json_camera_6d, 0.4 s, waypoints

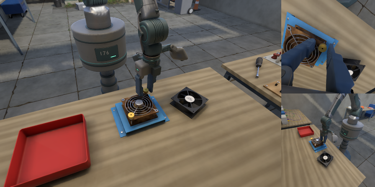R 36 -20 639, -2 73 69, 82 -38 42, 38. Camera 503, 1 -73 -68
{"arm": {"position": [0.036, -0.020, 0.639], "rotation": [-0.567, -0.572, 0.592, 0.823, -0.380, 0.421], "gripper": 0.038}}

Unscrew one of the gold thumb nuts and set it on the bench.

{"arm": {"position": [0.038, -0.010, 0.629], "rotation": [0.347, -0.644, 0.682, 0.938, 0.246, -0.245], "gripper": 0.038}}
